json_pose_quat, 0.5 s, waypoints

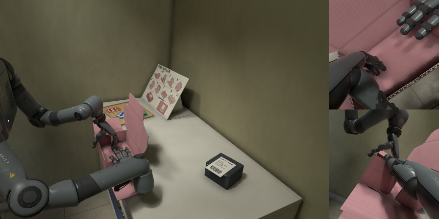R 494 -160 6, -15 55 -82, 7 84 54, 27, tips 57 104 74, 33 143 97, 6 152 101, -22 145 96. L 458 18 37, -37 -6 -93, -93 1 37, 82, tips 17 2 124, 28 -96 125, 6 -97 124, -17 -97 121. Base. Camera 327 -946 681, 39 82 -42, 91 -41 3
{"right": {"position": [0.494, -0.160, 0.006], "rotation": [0.081, -0.010, -0.955, -0.286], "gripper": 0.027, "thumb": [0.057, 0.104, 0.074], "index": [0.033, 0.143, 0.097], "middle": [0.006, 0.152, 0.101], "ring": [-0.022, 0.145, 0.096]}, "left": {"position": [0.458, 0.018, 0.037], "rotation": [0.153, 0.694, -0.694, -0.111], "gripper": 0.082, "thumb": [0.017, 0.002, 0.124], "index": [0.028, -0.096, 0.125], "middle": [0.006, -0.097, 0.124], "ring": [-0.017, -0.097, 0.121]}, "base": [0.000, 0.000, 0.000]}

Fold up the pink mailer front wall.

{"right": {"position": [0.493, -0.161, 0.000], "rotation": [0.115, -0.020, -0.953, -0.280], "gripper": 0.029, "thumb": [0.058, 0.103, 0.074], "index": [0.033, 0.143, 0.096], "middle": [0.006, 0.153, 0.101], "ring": [-0.022, 0.142, 0.099]}, "left": {"position": [0.459, 0.020, 0.023], "rotation": [0.169, 0.693, -0.690, -0.126], "gripper": 0.091, "thumb": [0.017, 0.001, 0.124], "middle": [0.006, -0.118, 0.123]}}
